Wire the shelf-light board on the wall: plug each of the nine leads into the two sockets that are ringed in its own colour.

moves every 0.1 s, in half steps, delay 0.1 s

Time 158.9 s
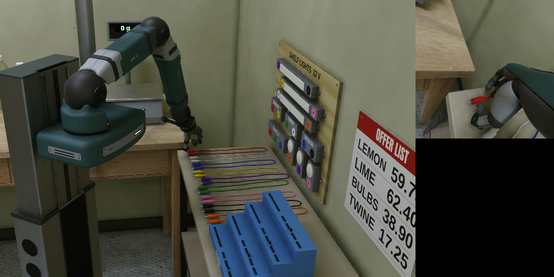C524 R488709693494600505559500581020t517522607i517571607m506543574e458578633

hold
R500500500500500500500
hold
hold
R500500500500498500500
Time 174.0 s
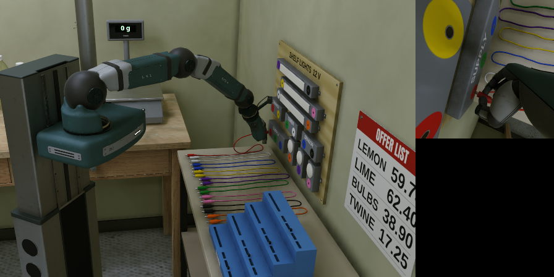C524 R563690697540544580509585449000t518536606i519556608m507545563e480598620

R507498499
R508496497
R506494496
R505494493
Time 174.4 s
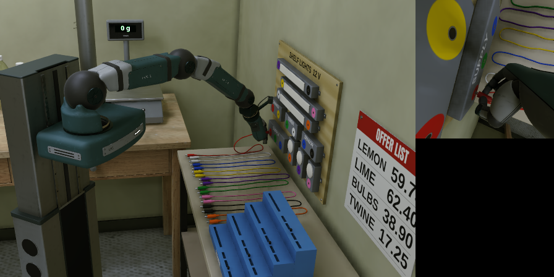C524 R564690696540545580508585448000t517536606i518556608m507545563e480598620

R505494493
R505492493
R504494495
R503496499
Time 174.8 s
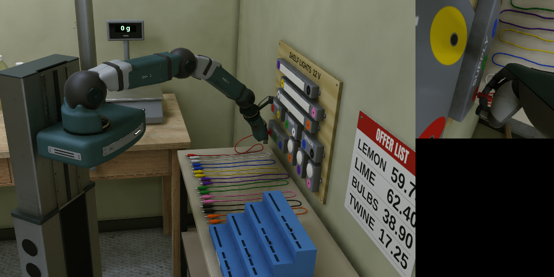C524 R564690696540545580508585448000t517536607i518556609m507545563e480598619

hold
hold
hold
hold
